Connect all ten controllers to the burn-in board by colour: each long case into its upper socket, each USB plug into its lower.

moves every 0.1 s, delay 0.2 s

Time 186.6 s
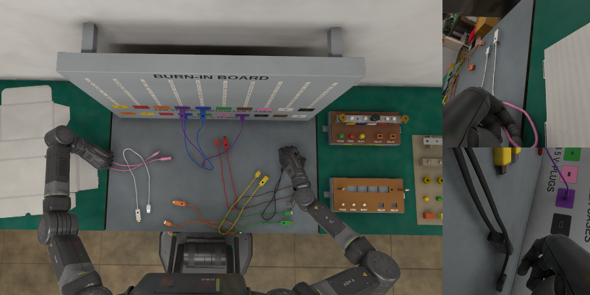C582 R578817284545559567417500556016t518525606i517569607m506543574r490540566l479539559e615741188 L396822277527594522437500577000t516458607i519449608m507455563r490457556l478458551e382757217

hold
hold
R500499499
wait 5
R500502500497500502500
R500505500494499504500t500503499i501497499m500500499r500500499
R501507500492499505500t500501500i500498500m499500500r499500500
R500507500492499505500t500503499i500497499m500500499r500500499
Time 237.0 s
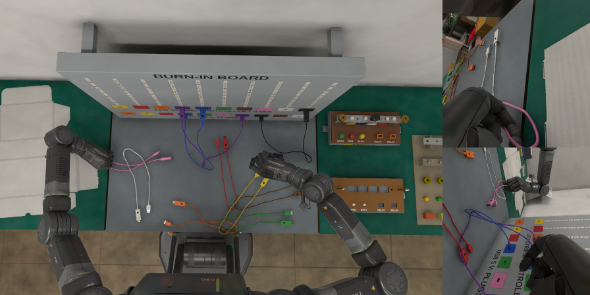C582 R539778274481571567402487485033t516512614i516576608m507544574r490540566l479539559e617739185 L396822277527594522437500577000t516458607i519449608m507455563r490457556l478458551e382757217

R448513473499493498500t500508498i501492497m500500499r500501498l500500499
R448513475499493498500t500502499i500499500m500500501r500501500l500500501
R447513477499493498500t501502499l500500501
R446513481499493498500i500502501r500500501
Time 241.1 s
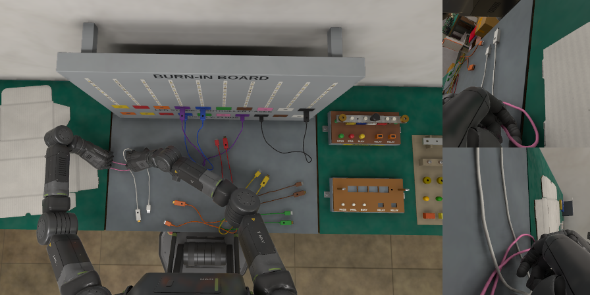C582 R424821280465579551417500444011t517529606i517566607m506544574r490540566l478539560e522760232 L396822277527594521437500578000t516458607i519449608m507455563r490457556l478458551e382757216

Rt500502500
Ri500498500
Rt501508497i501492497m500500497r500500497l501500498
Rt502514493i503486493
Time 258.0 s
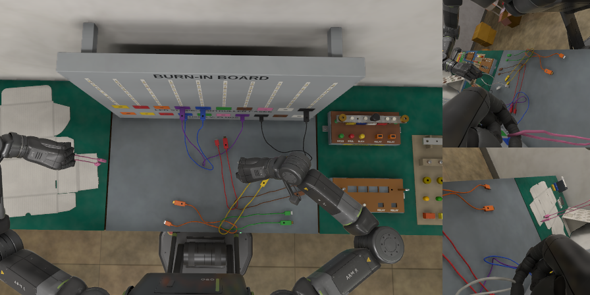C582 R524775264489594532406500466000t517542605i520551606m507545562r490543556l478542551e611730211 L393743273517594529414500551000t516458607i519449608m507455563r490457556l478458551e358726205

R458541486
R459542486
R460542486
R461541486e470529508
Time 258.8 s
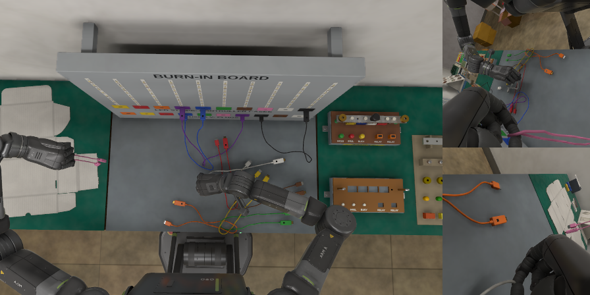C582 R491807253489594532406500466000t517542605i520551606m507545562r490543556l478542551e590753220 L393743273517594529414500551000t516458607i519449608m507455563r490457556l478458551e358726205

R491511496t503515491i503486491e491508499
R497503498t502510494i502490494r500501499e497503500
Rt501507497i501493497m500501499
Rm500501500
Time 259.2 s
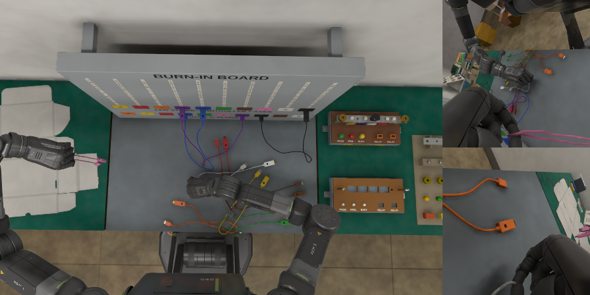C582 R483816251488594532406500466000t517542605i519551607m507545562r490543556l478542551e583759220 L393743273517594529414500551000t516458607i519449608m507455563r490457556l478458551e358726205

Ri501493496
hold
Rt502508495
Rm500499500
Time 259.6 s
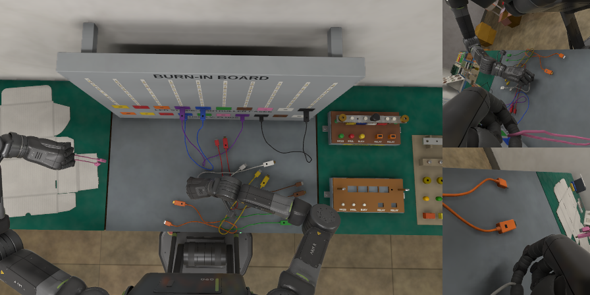C582 R483816251488594532406500466000t517541606i521551607m507546562r490543555l478542551e583760221 L393743273517594529414500551000t516458607i519449608m507455563r490457556l478458551e358726205

hold
hold
hold
hold
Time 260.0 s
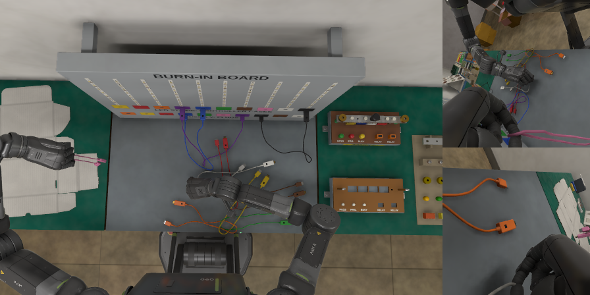C582 R483816251488594532406500466000t517541606i519551607m507545562r490543555l478542551e583759221 L393743273517594529414500551000t516458607i519449608m507455563r490457556l478458551e358726205

hold
hold
hold
hold
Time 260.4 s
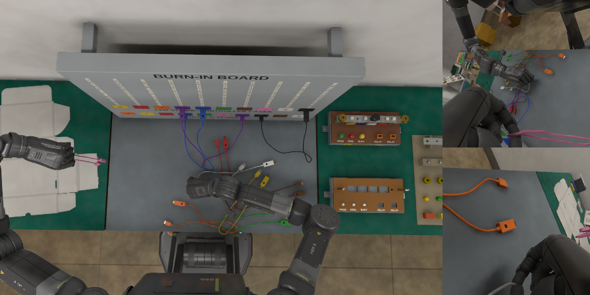C582 R483816251488594532406500466000t517541606i519551607m507545562r490543555l478542551e583759221 L393743273517594529414500551000t516458607i519449608m507455563r490457556l478458551e358726205

hold
hold
hold
hold
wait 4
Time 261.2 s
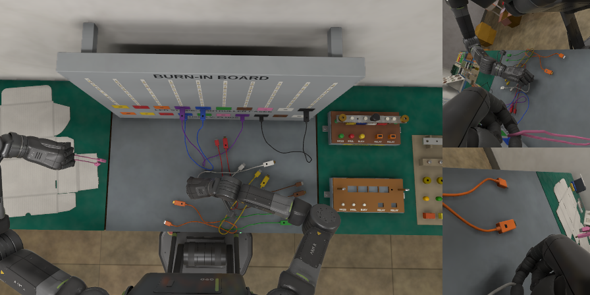C582 R483816251488594532406500466000t517541606i519550607m507545562r490543555l478542551e583759221 L393743273517594529414500551000t516458607i519449608m507455563r490457556l478458551e358726205

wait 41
Rt502506497i501495497m500500501r500499501l500500501
Rt501498500i500504499m500500504r500498504l500500503
Rt500489501i498515501m500500506r500497508l501498507
Rt500484501i498517501m500499506r500499505l501498504
Rt500486500i498515501m500500506r500500503l500499502
Rt500492500i499506500m500500505r500500502l500500502
Rt500498500m500500504
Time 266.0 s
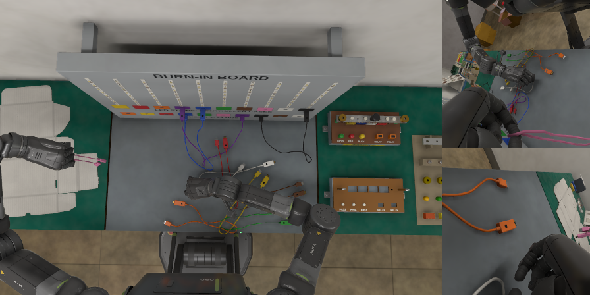C582 R483816251488594532406500466007t517532607i518563608m507544568r490541562l479540556e583759221 L393743273517594529414500551000t516458607i519449608m507455563r490457556l478458551e358726205

Rr500500502
R503499500r500500502l500500501
R506499501
R510494503
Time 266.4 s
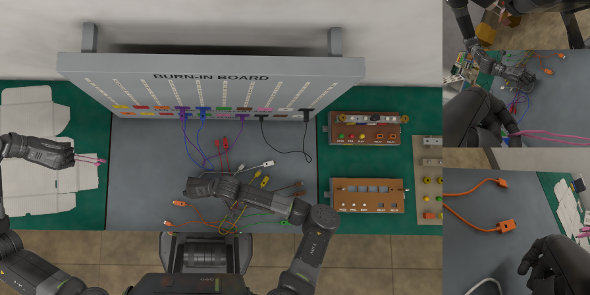C582 R483816251488594532406500466017t517525606i517569608m507544574r490541564l478540558e583759221 L393743273517594529414500551000t516458607i519449608m507455563r490457556l478458551e358726205

R513484506l501500501
R513475507500501502500
R511469506500501504500l501499501
R510468504500502508500
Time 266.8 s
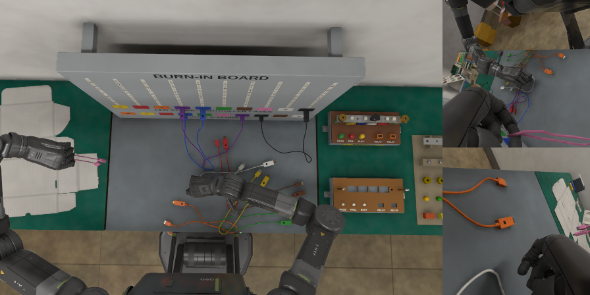C582 R487813252488594532406500466017t517525606i517569608m507544574r490541566l479540559e585758220 L393743273517594529414500551000t516458607i519449608m507455563r490457556l478458551e358726205

R511467504500503513500e523485490
R512468502500503517500
R514469501500503519500
R514472498499504519500
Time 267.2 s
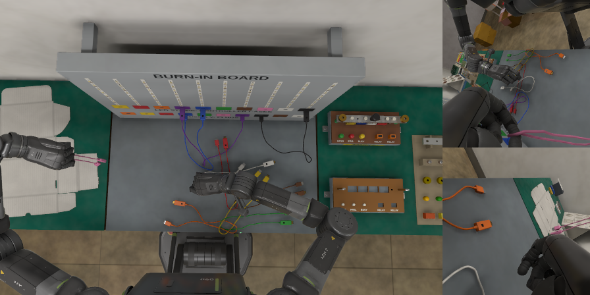C582 R490800254477592532406487469016t517525606i517569608m507544574r490541566l479539560e592753218 L393743273517594529414500551000t516458607i519449608m507455563r490457556l478458551e358726205

R514474497499504520500
R514476496499504520500
R516478495499504520500
R517479494499504520500
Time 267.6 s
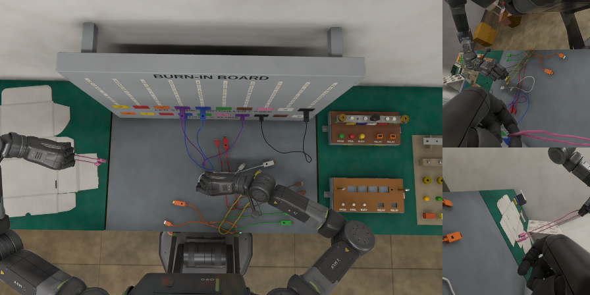C582 R495788254453582533412460475016t517525606i517569608m507544574r490541566l479539560e604748206 L393743273517594529414500551000t516458607i519449608m507455563r490457556l478458551e358726205

R518479493499504520500
R519478491499504520500
R520478490499504519500
R521477490499504518500
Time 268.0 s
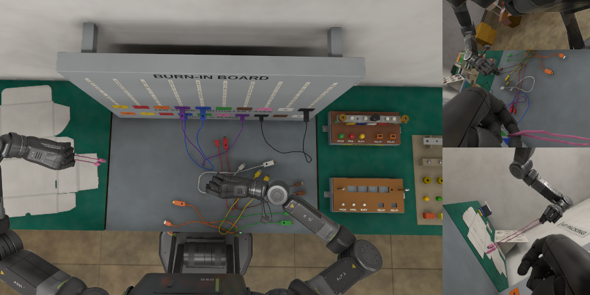C582 R500780252437570535422440480016t517525606i517569608m507544574r490541566l479539560e607751196 L393743272517594529414500551000t516458607i519449608m507455563r490457556l478458551e358726205

R521477491499503516500
R518486495500504510500
R512502501502507502500
R507515507505511495500
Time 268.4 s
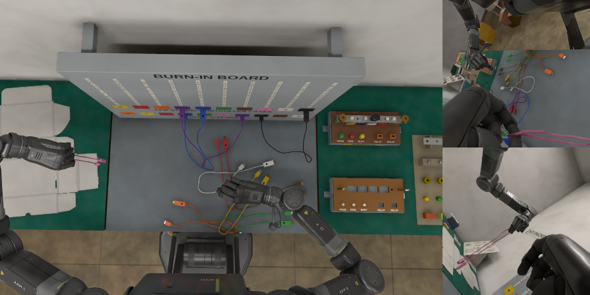C582 R508771249425554538437424484016t517525606i517569608m507544574r490541566l479539560e609753181 L393743272517594529414500551000t516458607i519449608m507455563r490457556l478458551e358726205

R506520510506515492500
R506520511506516490500
R506519510506517489500
R506517509506517488500
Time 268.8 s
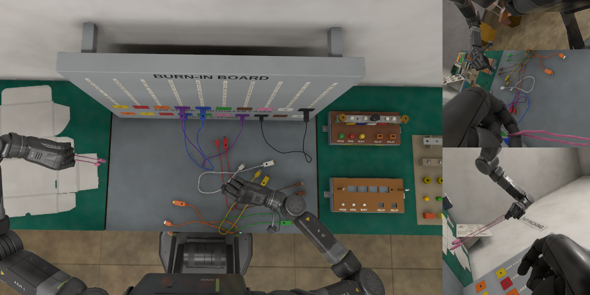C582 R511776252436556552430429490016t517525606i517569608m507544574r490541566l479539560e610754175 L393743272517594529414500551000t516458607i519449608m507455563r490457556l478458551e358726205

R506517508505518488500
R505515509504517488500
R504515508503517488500
R505514509503518488500
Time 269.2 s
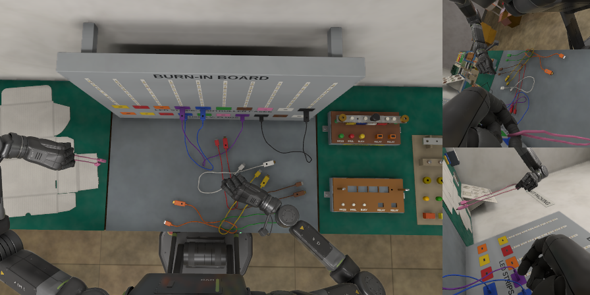C582 R514783256459560569419441503016t517525606i517569608m507544574r490541566l479539560e610753172 L393743272517594529414500551000t516458607i519449608m507455563r490457556l478458551e358726205

R506515508502518488500
R506515508501518488500
R505515508500517487500
R505515508499517487500
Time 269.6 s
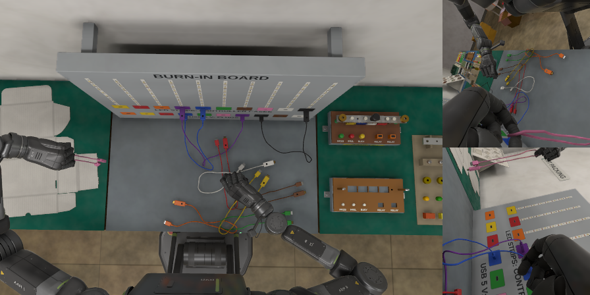C582 R517789260486562577414454521016t517525606i517569608m507544574r490541566l479539560e611751179 L393743272517594529414500551000t516458607i519449608m507455563r490457556l478458551e358726205

R505515508498517487500
R505516508498518487500
R505516508497518487500
R505517508496518488500
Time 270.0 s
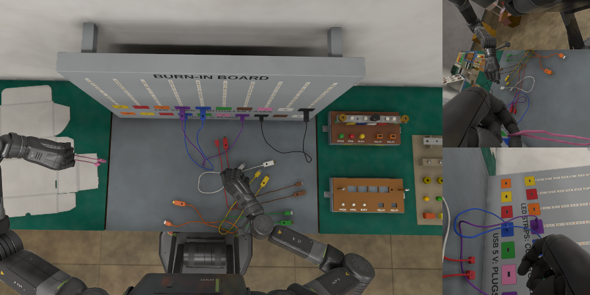C582 R520796264519562576415472544016t517525606i517569608m507544574r490541566l479539560e603760185 L393743272517594529414500551000t516458607i519449608m507455563r490457556l478458551e358726205

R506518508496518488500e470525511
R506519508496517489500
R507521509495516489500
R507522507495514491500
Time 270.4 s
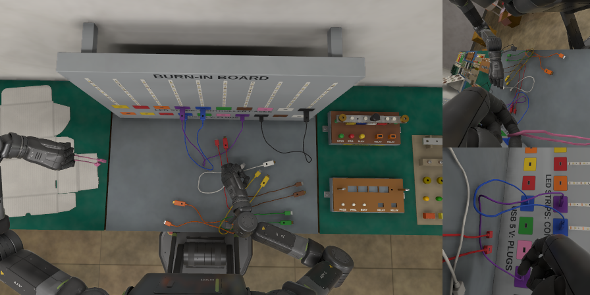C582 R523804266546561565425488565016t517525606i517569608m507544574r490541566l479539560e591770188 L393743272517594529414500551000t516458607i519449608m507455563r490457556l478458551e358726205

R507522505496511493500
R506521503497507496500
R506520502499504498500
R505516500
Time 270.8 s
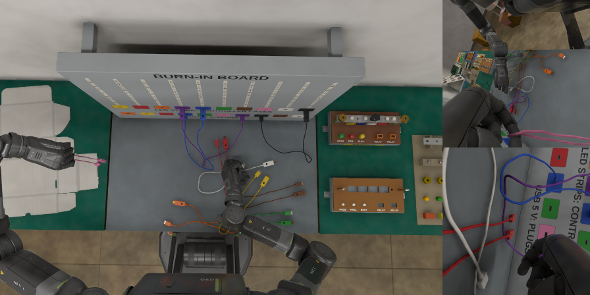C582 R526811268561559554434499575016t517525606i517569608m507544574r490541566l479539560e584775190 L393743272517594529414500551000t516458607i519449608m507455563r490457556l478458551e358726205

hold
hold
hold
hold
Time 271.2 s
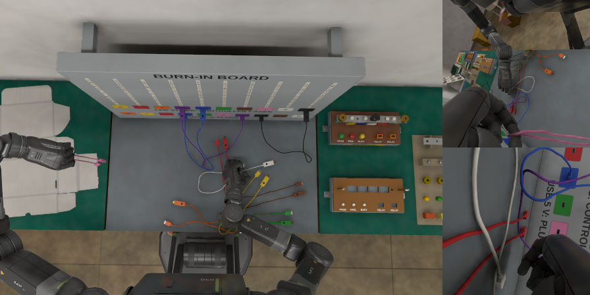C582 R527816268562558552436500577016t517525606i517569608m507544574r490541566l479539560e582777189 L393743272517594529414500551000t516458607i519449608m507455563r490457556l478458551e358726205

hold
R501500501
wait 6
R500503500500496500500
R499506500500493500500t500504499i500496499l500500499
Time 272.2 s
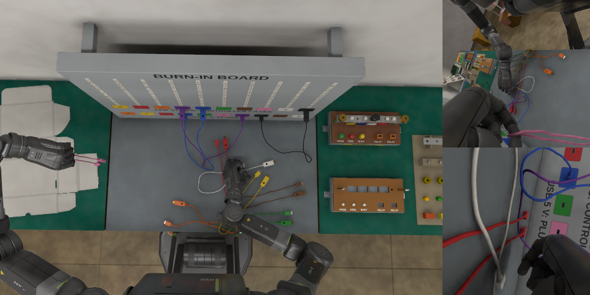C582 R527817269562558552436500577016t517525606i517569608m507544574r490541566l479539560e582777189 L393743272517594529414500551000t516458607i519449608m507455563r490457556l478458551e358726205

R500509500499492500500t500502500i500498500l500501500
R500508500499493500500t500504499i500496499l500500499
R501506500t500499500i500500501l500500501
R500502499500498501500
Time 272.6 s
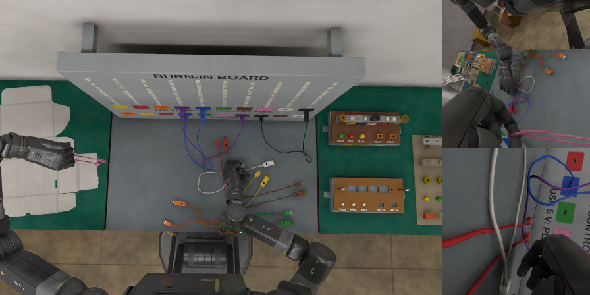C582 R526819269558559557430500571013t517527606i517567607m507544574r490541566l479539559e584775189 L393743272517594529414500551000t516458607i519449608m507455563r490457556l478458551e358726205

hold
hold
hold
R502504500t500503501i500496500l500500499
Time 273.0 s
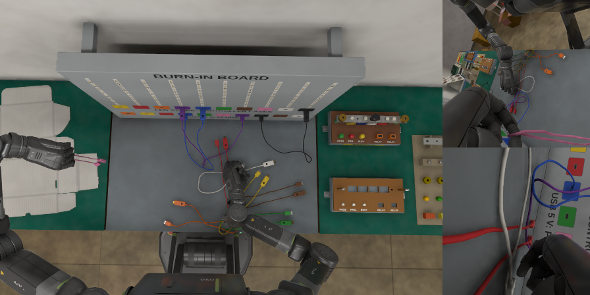C582 R526820269556559558428500569014t517526606i517567608m507544574r490541566l479539560e585775189 L393743272517594529414500551000t516458607i519449608m507455563r490457556l478458551e358726205

R502507500t501504501i501495500
R501506500t501504500i501494499
Ri501494500
R500502501500500500500t501498500i500495500
Rt501499500i500499500
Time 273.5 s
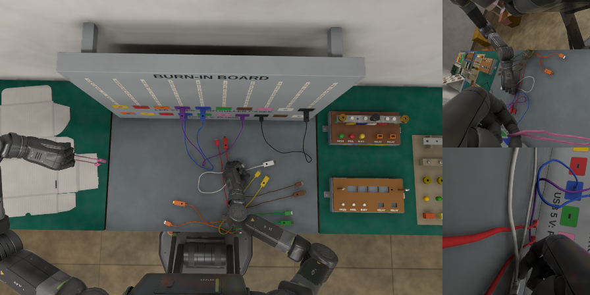C582 R526822269556559558428500569009t516529606i518562608m507544574r490541566l479539559e585775189 L393743272517594529414500551000t516458607i519449608m507455563r490457556l478458551e358726205

Rt501503499i500498498
Rt502507498i501496497m500500497r500500497l500500498
Rt502508498i501494497l501500497
Ri501493497m500500497r500500497
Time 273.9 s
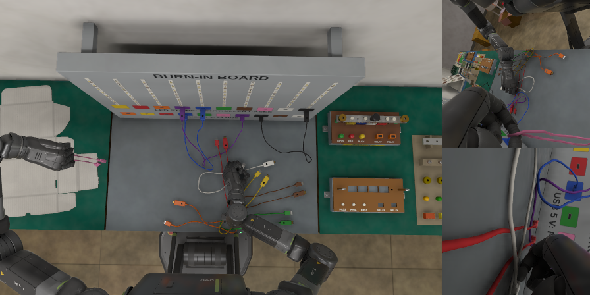C582 R526822269556559558428500569008t516528606i518559608m507544574r490541566l479539559e585775189 L393743272517594529414500551000t516458607i519449608m507455563r490457556l478458551e358726205

R500501500t502506497m500500497r500500497l501501497
Rt502506497m500500497
Rt502507497i501492497m500500497r500500497l500500498
Rm500500497r500500497l500500498
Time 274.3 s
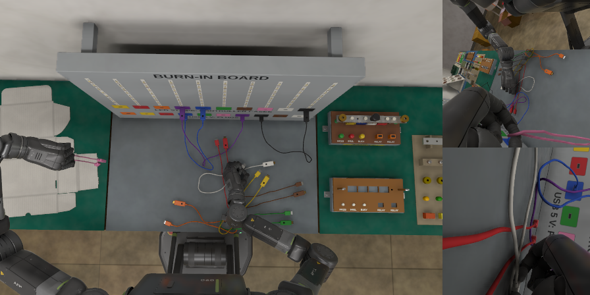C582 R526822269556559558428500569005t516532606i518559608m507544570r490540562l479539556e585775189 L393743272517594529414500551000t516458607i519449608m507455563r490457556l478458551e358726205

Rm500500497l500500498
hold
Ri502491496m500500497r499501498l500501498
hold
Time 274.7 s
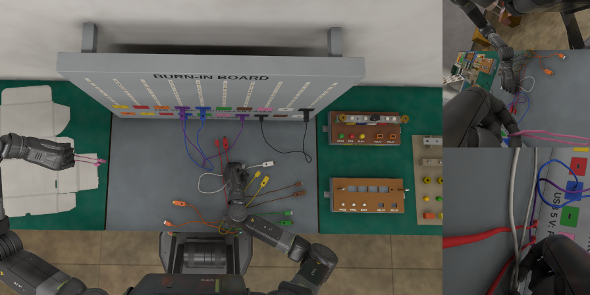C582 R526822269556559558428500569004t516532607i518559608m507544566r491540558l479540553e585775189 L393743272517594529414500551000t516458607i519449608m507455563r490457556l478458551e358726205

hold
Rt502507496m500501499r500502499l500501499
hold
hold
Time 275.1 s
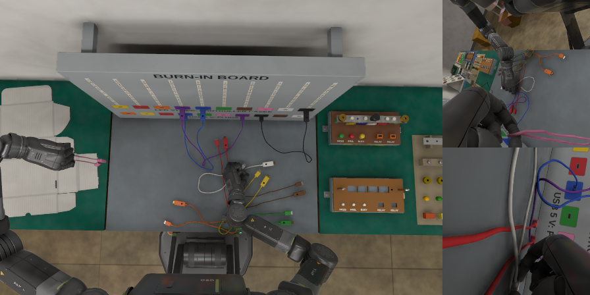C582 R526822269556559558428500569004t517532607i519559609m507545563r490542556l478541551e585775189 L393743272517594529414500551000t516458607i519449608m507455563r490457556l478458551e358726205

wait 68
R500496501e502498504
R500489501t502512494i502487493m500500501r500500501l500500501
R501479501t502518490i503481488
R504474500t502514493i502484491r499500500
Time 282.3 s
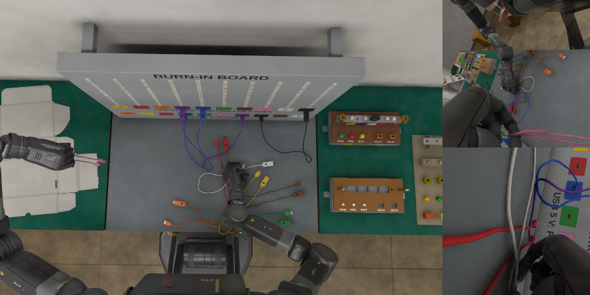C582 R526821269556559558428500569004t517533607i519559609m507545562r490543556l478542551e585775189 L393743272517594529414500551000t516458607i519449608m507455563r490457556l478458551e358726205

R508469500t502511494i501487492m500500499r500501499l500500499
R515468501t502513493i502485491
R527471503t502515491i503484489
R538477505t502517491i501482488e533472498
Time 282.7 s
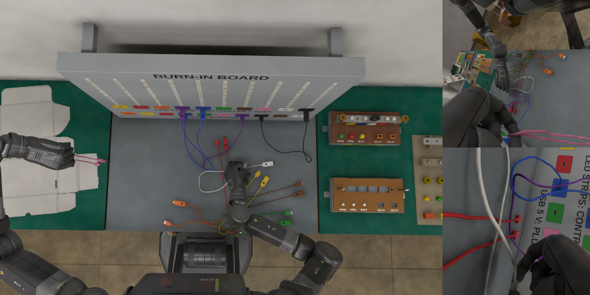C582 R528811269556559558428500569004t517533607i520558609m507545563r490543556l478542551e588773190 L393743272517594529414500551000t516458607i519449608m507455563r490457556l478458551e358726205

R547484506500499500500t503518489i503480486e539465495
R551490507500497500500t502515492i503484490
R550494508500492499500t501510495i501488493r499500499
R548494509501487499500t501508496i501489494
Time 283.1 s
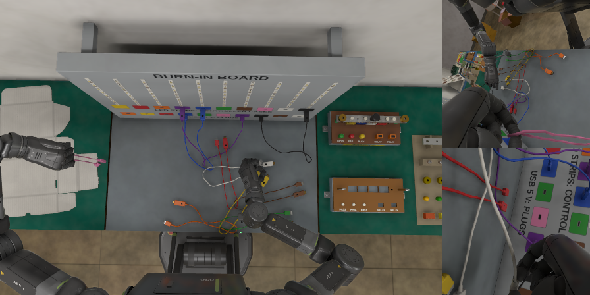C582 R543803271556559559427500569004t517533607i519559609m507545562r490544556l478542550e600762190 L393743272517594529414500551000t516458607i519449608m507455563r490457556l478458551e358726205

R545494509501482499500
R543495509500480499500t501509495
R541496511500479498500
R537496514500479499500
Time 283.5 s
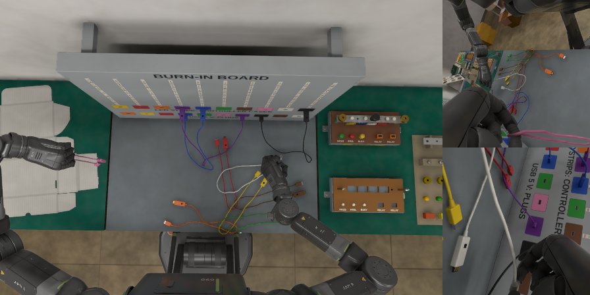C582 R560800275544557569416501554004t517532607i518559609m507545562r489543555l478542550e614744184 L393743272517594529414500551000t516458607i519449608m507455563r490457556l478458551e358726205

R533498520500478499500
R529500526500478499500
R522502532500479499500
R515504537501480499500
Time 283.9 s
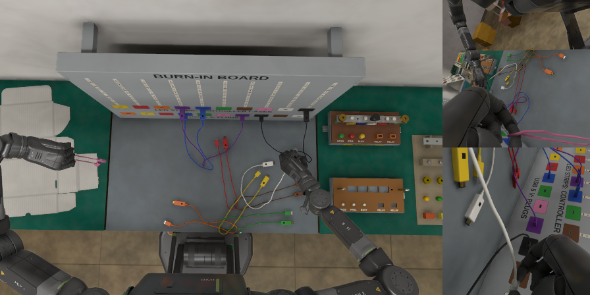C582 R574799282525557579404503528004t517533607i518559609m507545562r489543555l478542550e620731181 L393743272517594529414500551000t516458607i519449608m507455563r490457556l478458551e358726205

R507505538501483499500e487521529
R503506535500487499500
R500505531499493500500
R500504526
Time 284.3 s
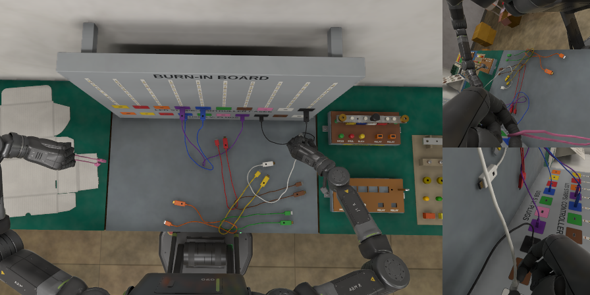C582 R579801297505556583400504503004t517533607i518559609m507545562r489543555l478542550e617735189 L393743272517594529414500551000t516458607i519449608m507455563r490457556l478458551e358726205

R499502521
R500501516
R500501509
hold
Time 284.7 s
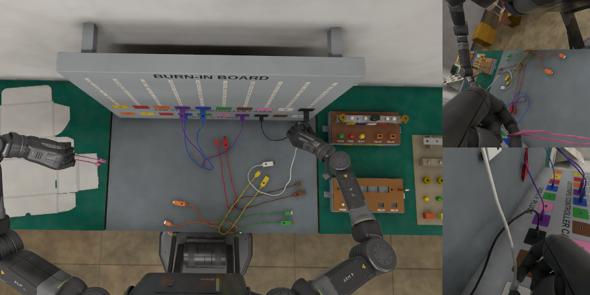C582 R578803307501556583400504499004t517533607i518559609m507545562r489543555l478542550e612740199 L393743273517594529414500551000t516458607i519449608m507455563r490457556l478458551e358726205

hold
hold
hold
hold
R500499499
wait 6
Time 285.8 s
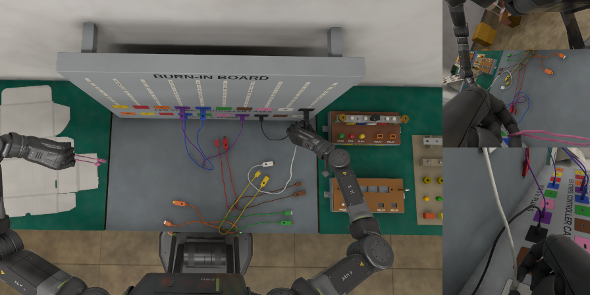C582 R578803308502556583400504499004t517533607i518559609m507545562r489543555l478542550e611741201 L393743273517594529414500551000t516458607i519449608m507455563r490457556l478458551e358726205

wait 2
R501498503502499501500
R501498506503498502500
R500499507
R500499506
R500499505499500497500
R500499504499500494500
